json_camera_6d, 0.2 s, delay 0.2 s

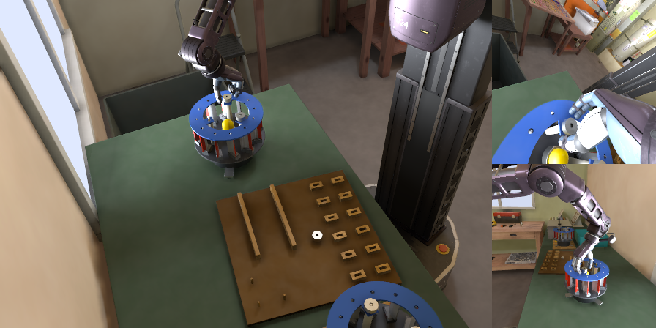R -52 -188 1301, -1 74 67, 77 -42 48, 38, tips 12 14 105, 20 64 105, 5 65 105, -8 34 55, -18 33 50. Base. Camera 1853, -9 -68 -73
{"arm": {"position": [-0.052, -0.188, 1.301], "rotation": [-0.637, -0.522, 0.568, 0.771, -0.417, 0.481], "gripper": 0.038, "thumb": [0.012, 0.014, 0.105], "index": [0.020, 0.064, 0.105], "middle": [0.005, 0.065, 0.105], "ring": [-0.008, 0.034, 0.055], "little": [-0.018, 0.033, 0.050]}, "base": [0.000, 0.000, 0.000]}

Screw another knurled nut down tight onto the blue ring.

{"arm": {"position": [-0.052, -0.187, 1.300], "rotation": [-0.637, -0.528, 0.562, 0.770, -0.417, 0.483], "gripper": 0.030, "thumb": [0.012, 0.020, 0.105], "index": [0.020, 0.059, 0.105], "middle": [0.005, 0.060, 0.105], "ring": [-0.008, 0.034, 0.056], "little": [-0.018, 0.033, 0.050]}, "base": [0.000, 0.000, 0.000]}
